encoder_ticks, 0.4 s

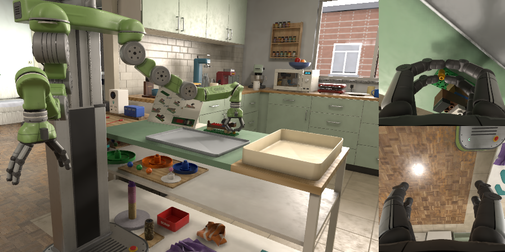R joints 36 -37 84 70 108 162 -18, 353 -394 97, 0 0 -100, 0 100 0, 126, tips 18 -74 147, 18 74 147, -18 74 147, -18 -74 147. L joints 60 52 -1 46 141 118 113, 388 712 28, 2 1 -100, -85 -53 -2, 0, tips 18 13 127, 18 -2 124, -18 -13 130, -18 13 130. Torso joints 675. Base. Camera 1162 -743 407, -59 78 -21, 79 61 3
2458,1633,3006,2843,3273,3890,1839,126,18,-74,147,18,74,147,-18,74,147,-18,-74,147,2726,2639,2039,2567,3657,3388,3330,0,18,13,127,18,-2,124,-18,-13,130,-18,13,130,675,0,0,2048

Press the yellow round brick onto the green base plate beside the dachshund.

2458,1633,3006,2843,3273,3890,1840,126,18,-74,147,18,74,147,-18,74,147,-18,-74,147,2726,2643,2028,2557,3670,3363,3343,0,18,13,127,18,-2,124,-18,0,122,-18,0,122,675,0,0,2048
